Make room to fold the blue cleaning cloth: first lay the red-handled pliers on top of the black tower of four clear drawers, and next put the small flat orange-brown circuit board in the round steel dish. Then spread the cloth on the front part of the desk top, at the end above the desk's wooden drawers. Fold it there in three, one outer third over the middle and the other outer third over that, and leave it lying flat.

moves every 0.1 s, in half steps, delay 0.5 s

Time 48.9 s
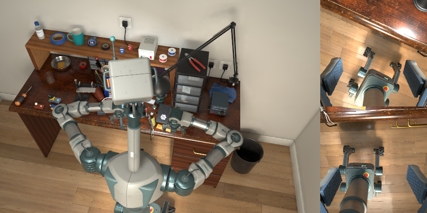C551 R530841477503599517598500482096e605803441 L449847502495597526598500520091e377810482

B507461508
B506467507
B505473506
B504478504
B503484503
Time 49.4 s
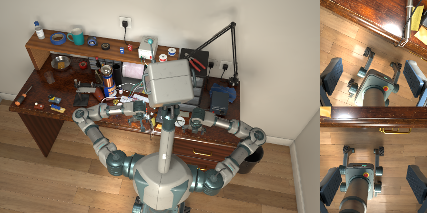C551 R561841478502599517599500487096e634803445 L479847498493596525597501525091e404810476

B501491502
B501496501
B502494500
B506486500
B510475500
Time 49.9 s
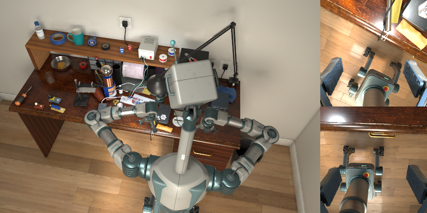C551 R576841479501599517599500490096e649803448 L493847497492597525596501527091e419810473

B515465500
B518457500
B521451500
B523446500
B525443500
